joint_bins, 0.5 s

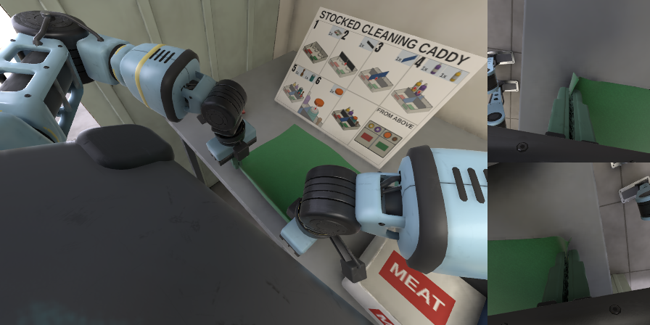R joints 131 3 -113 116 87 -68 32, 349 23 842, 9 -3 -100, -98 18 -10, 3. L joints 121 63 -107 131 76 -75 -31, 401 261 843, 10 -2 -99, 97 -20 11, 2. Torso joints 386. Base. Head 40 54. Camera 177 47 1279, 44 38 -81, 65 -76 0

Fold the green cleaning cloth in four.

135 153 147 99 171 111 55 3 145 99 146 80 181 102 111 0 128 128 128 128 128 128
